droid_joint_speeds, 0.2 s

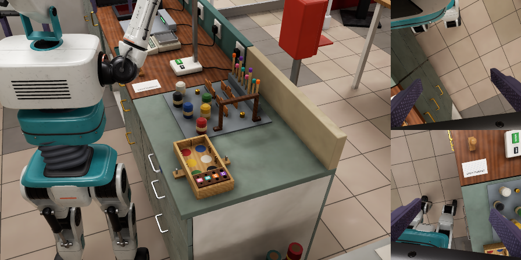R joints 152 25 -123 82 -37 100 -135, 412 -158 422, 0 0 -100, 0 -100 0, 128. L joints 138 41 -91 119 137 -98 82, 273 139 349, 0 0 -100, 0 100 0, 128. Torso joints 400. Base. Camera -1054 -456 1024, 76 -1 -64, -2 -100 -1

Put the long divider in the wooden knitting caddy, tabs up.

[0.02, 0.01, 0.00, 0.02, 0.00, 0.00, 0.01, 0.00, 0.01, 0.00, 0.01, 0.01, 0.01, 0.00, 0.01, 0.00, 0.000, 0.086, 0.000, 0.00]
